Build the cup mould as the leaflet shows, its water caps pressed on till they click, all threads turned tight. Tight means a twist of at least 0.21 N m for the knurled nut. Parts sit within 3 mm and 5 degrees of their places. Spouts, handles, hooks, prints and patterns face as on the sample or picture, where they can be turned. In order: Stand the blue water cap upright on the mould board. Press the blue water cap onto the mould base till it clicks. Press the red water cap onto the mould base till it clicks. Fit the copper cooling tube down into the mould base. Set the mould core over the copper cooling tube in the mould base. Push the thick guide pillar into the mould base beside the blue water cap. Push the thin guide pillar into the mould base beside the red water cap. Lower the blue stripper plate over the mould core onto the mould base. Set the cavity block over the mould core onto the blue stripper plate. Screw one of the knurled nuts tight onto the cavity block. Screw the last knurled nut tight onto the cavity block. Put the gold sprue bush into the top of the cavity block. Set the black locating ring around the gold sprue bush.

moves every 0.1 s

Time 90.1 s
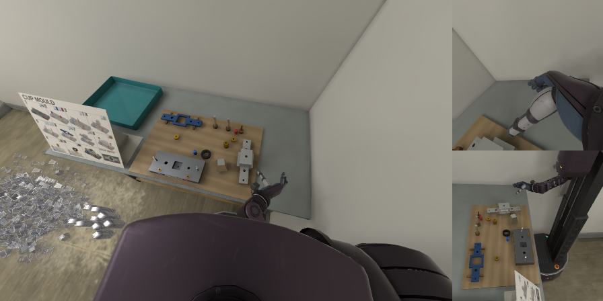C562 R544642301506543590599505491080t513490603i518589604m503590605r489590602l476588586e538616201 E509562

R499500501
R499496501
R499491501e505500501
R499484501e506500500
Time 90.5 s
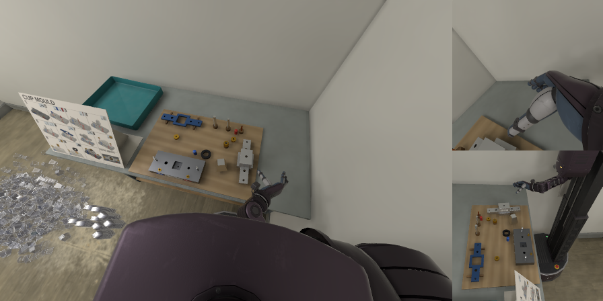C562 R544640301505543590599505491080t513490603i518589604m503590605r489590602l476588586e539616201 E509562

R499478501
R499476501
R499480500
R499488501
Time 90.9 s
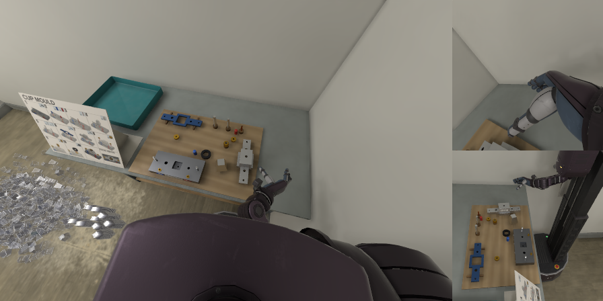C562 R544631301505543590599505491080t513490603i518589604m503590605r489590602l476588586e539616201 E509562

R499495501
hold
hold
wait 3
R498501502
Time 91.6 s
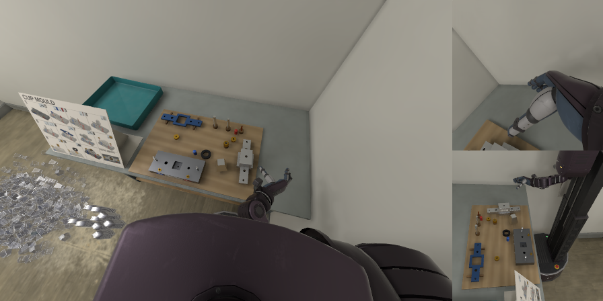C562 R544631301506543590599505491080t513490603i518589604m503590605r489590602l476588586e539616201 E509562

hold
hold
hold
hold
Re509502503
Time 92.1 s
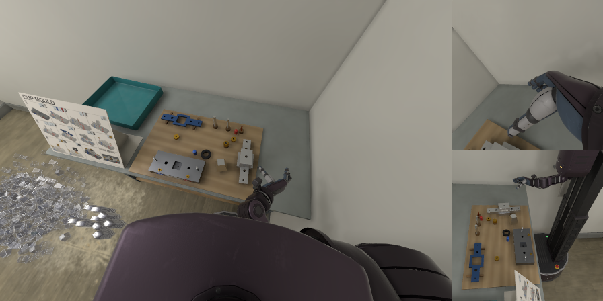C562 R544631302506543590599505491080t513490603i518589604m503590605r489590602l476588586e538616201 E509562

Re514503505
hold
hold
hold
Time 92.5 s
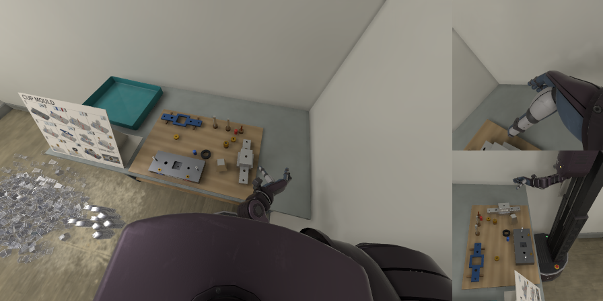C562 R544631302505543590599505491080t513490603i518589604m503590605r489590602l476588586e542616202 E509562

hold
B500504504
B501513516
B503526532
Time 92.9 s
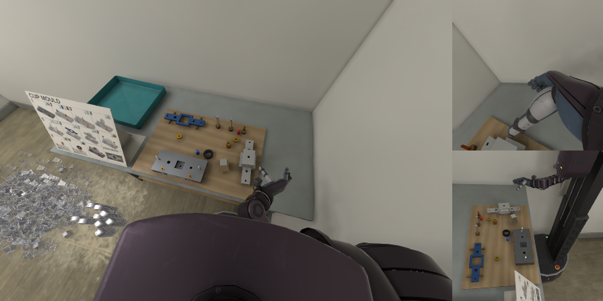C561 R543631302505543590599506492080t513490603i518589604m503590605r489590602l476588586e541616202 E509562

B504540547
B504550558
B504558567
B504561572
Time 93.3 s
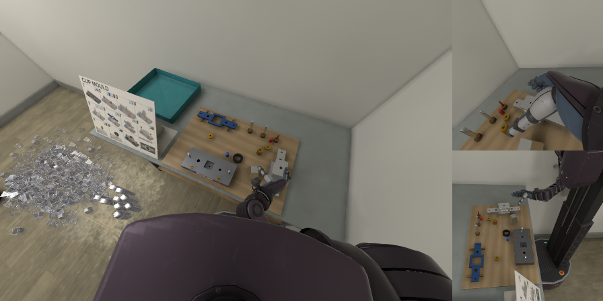C562 R543631302505543590600505492080t513490603i518589604m503590605r489590602l476588586e541616202 E509562

B503562573
B503560571
B503555564
B503545553
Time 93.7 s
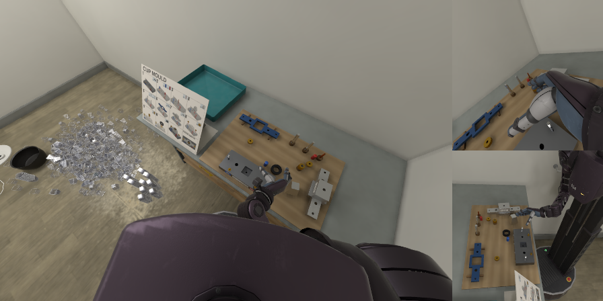C562 R544631301506543590600505491080t513490603i518589604m503590605r489590602l476588586e545616200 E509562

B503533540
B502521526
hold
hold
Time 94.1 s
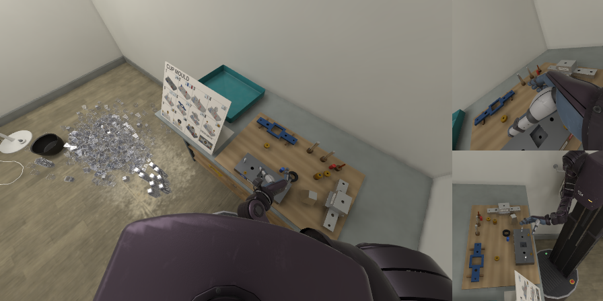C562 R545631302506543590599505491080t513490603i518589604m503590605r489590602l476588586e543616202 E509562

hold
hold
hold
hold
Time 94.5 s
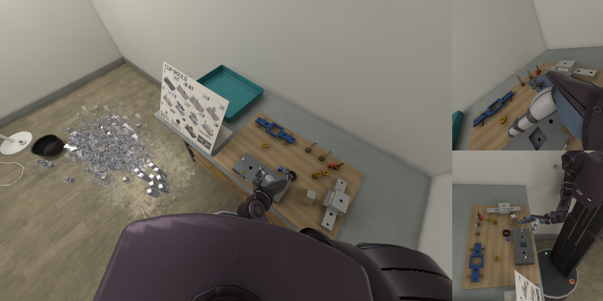C562 R544631302505543590599505491080t513490603i518589604m503590605r489590602l476588586e542616203 E509562

E490500
E465500
E431500
E402500
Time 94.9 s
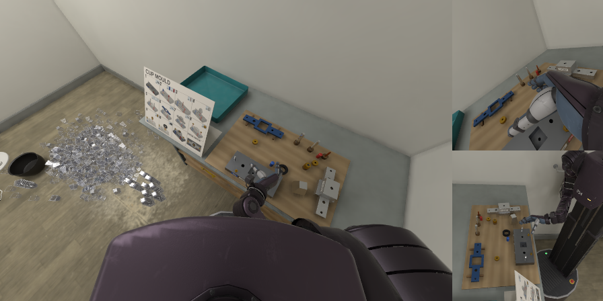C562 R532631308491543590600505508080t513490603i518589604m503590605r489590602l476588586e546616210 E499562

E387500
E391500
E416500
hold
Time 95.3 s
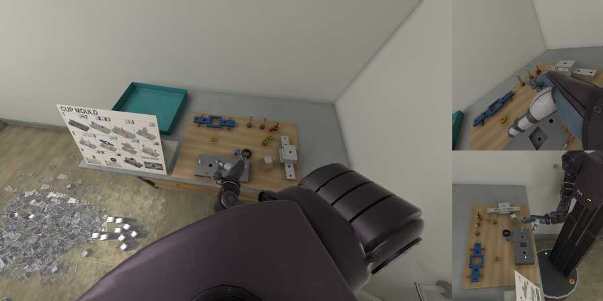C562 R499631315454543578587505548080t513490603i518589604m503590605r489590602l476588586e553616232 E475562

hold
hold
hold
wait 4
Rr500496501
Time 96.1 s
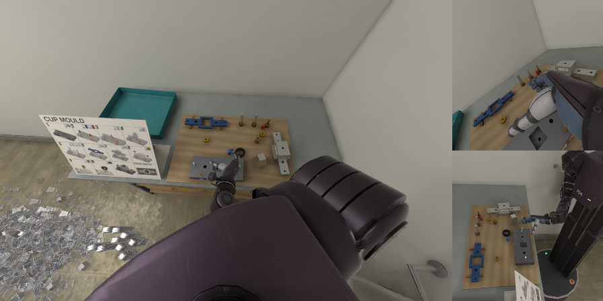C562 R495631315451543576585505553080t513490603i518589604m503590605r489590602l476588586e553616234 E472562

Ri501500500m501500500r500476499l501487505
Ri502500500r501449481l504461502
Rm502500500r502449459l506446482
Rr503469456l505458462
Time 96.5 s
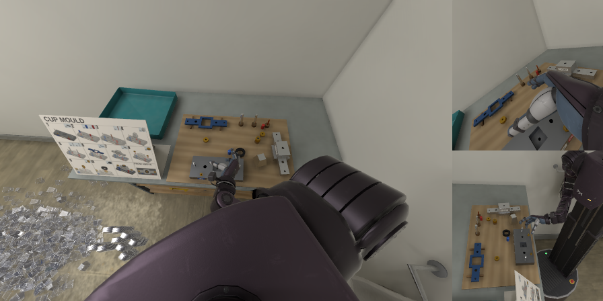C562 R495631315451543576585505553080t513490603i519589604m504590605r490542586l479551588e553616234 E472562

Rl503482463
Rr500500489
Rr500500496l500501495
Rl500500498
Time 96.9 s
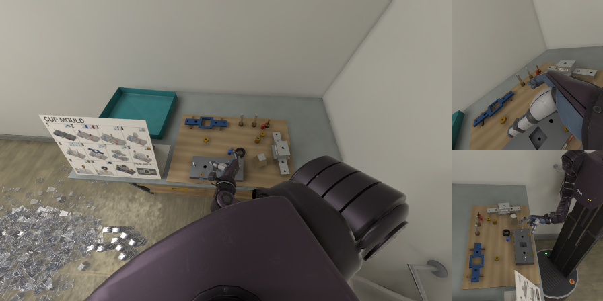C562 R495631315451543576585505553080t513489603i520589604m505590605r492534557l482533552e553616234 E472562

R498497503502499500500
R496490507506497500500e501500502
R494481512512495501500e501501503
R491473516517492501500e502501505
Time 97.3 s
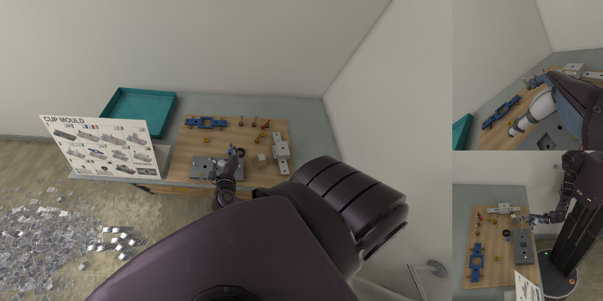C562 R494625318447534577582500557080t513489603i520589604m505590605r492534556l482533551e553616235 E472562

R488465518521489501500e503502508
R484459518525486499500e504501509
R480454515528482497500e504502511
R476453509529479494500e505501512
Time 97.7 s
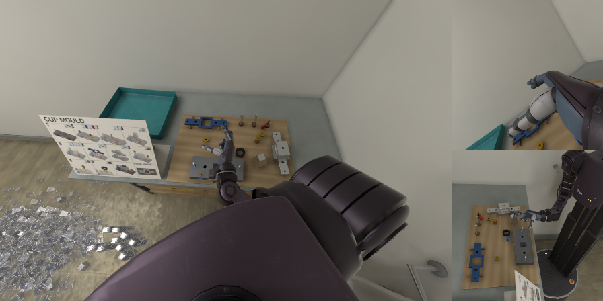C562 R487608325431510572569476569080t513489603i520589604m505590605r492534555l482533551e554617238 E472562

R473456502529476490500e506502514
R470463496528473485500e507501515
R468475491526472480500e507501516
R469490489523473474500e507501517
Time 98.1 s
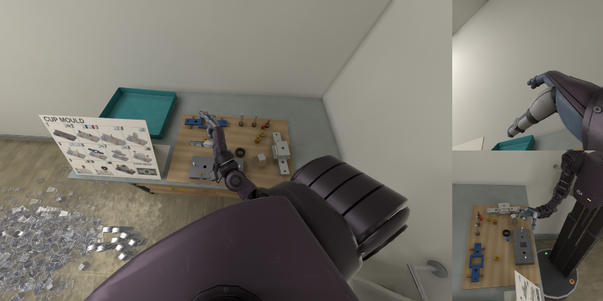C562 R475595322411505545533439572080t513489603i520589604m505590605r492534555l482533551e556618244 E472562

R474505489518474469500
R481519493514477464500e509500519
R492531499509482461500e509499519
R503541507504489460500e508499517
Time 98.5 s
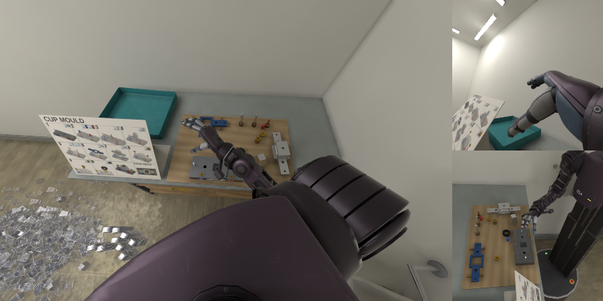C562 R469604319413544523478424562080t513489603i520589604m505590605r492534555l482533551e559618250 E472562

R515544514501495459500e506499515
R526543519498500460500e506498514
R535539522496505463500e505498513
R540533522495508467500
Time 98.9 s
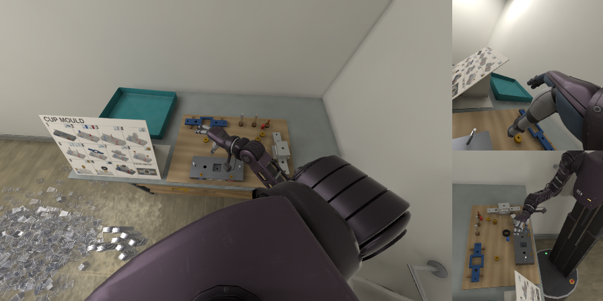C562 R481622327447582522445447564080t513489603i520589604m505590605r492534555l482533551e561617256 E472562

R541526520495510471500
R539518518495511475500
R534513515496511480500
R527508511497509485500
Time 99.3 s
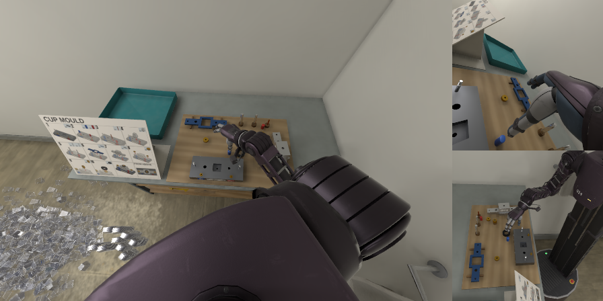C562 R498630334478595521442470575080t513489603i520589604m505590605r492534555l482533551e563617260 E472562

R517505506498506491500
R508502503499504495500
hold
hold
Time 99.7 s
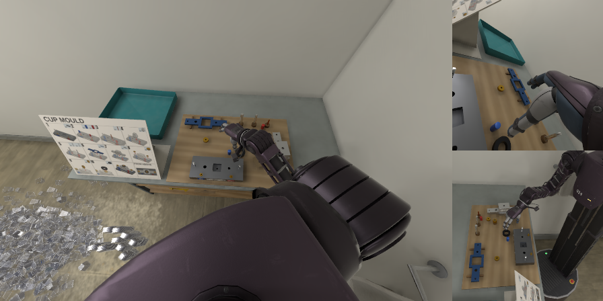C562 R501631335485597521444474578080t513489603i520589604m505590605r492534555l482533551e562617261 E472562

hold
R500506501502498500500t500511501i500485501m500488500
R501512502504496501500t500512501
R501520504506494501500t500512501i500487500m500488500
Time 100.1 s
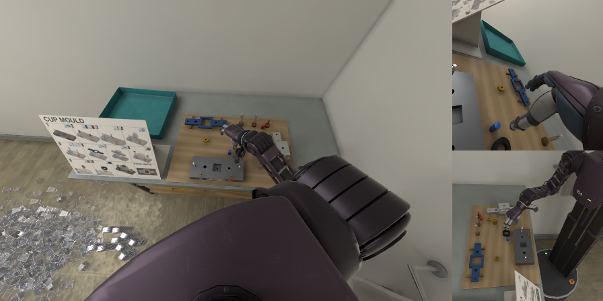C562 R502634336484596524441471575065t513499605i520575606m505579605r492534555l482533551e564616260 E472562

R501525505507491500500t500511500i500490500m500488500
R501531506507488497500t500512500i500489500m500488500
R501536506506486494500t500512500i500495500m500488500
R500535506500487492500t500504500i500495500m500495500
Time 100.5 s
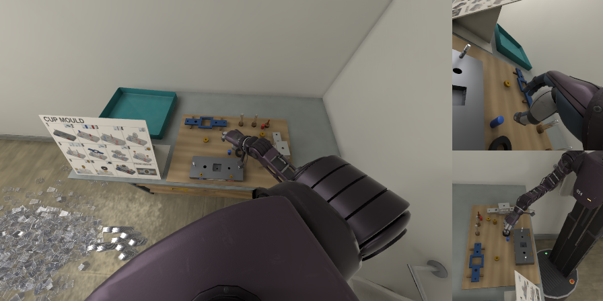C562 R502646339484594529428469562041t513512605i520566605m505566605r492534555l482533551e570613262 E472562

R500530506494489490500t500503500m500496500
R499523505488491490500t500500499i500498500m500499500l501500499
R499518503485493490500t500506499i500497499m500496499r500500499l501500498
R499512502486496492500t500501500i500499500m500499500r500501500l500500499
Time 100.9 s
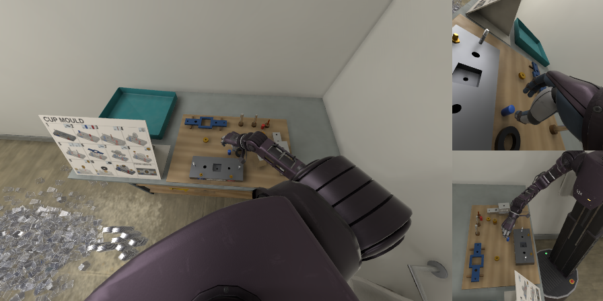C562 R503656339494599512418489557035t513515604i520563605m505563605r492534555l482533550e572610274 E472562

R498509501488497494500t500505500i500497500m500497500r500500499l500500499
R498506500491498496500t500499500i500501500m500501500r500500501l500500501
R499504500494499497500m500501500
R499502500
